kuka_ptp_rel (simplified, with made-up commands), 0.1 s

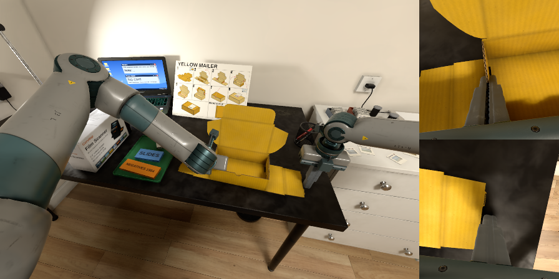R joints 97 43 -111 103 -89 73 -119, 598 -255 12, 1 0 -100, -5 -100 0, 0. L joints 101 25 -127 124 -144 70 -63, 625 103 19, 66 -3 -75, -4 -100 0, 2. Torso joints 565. Base. Head 12 40. Camera 132 16 560, 75 16 -64, 21 -98 0

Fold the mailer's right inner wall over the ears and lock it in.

R: PTP_REL {A1 0.05, A2 -0.17, A3 0.09, A4 0.05, A5 0.06, A6 0.10, A7 0.20}
R: GRIP(3.0)
L: GRIP(0.0)
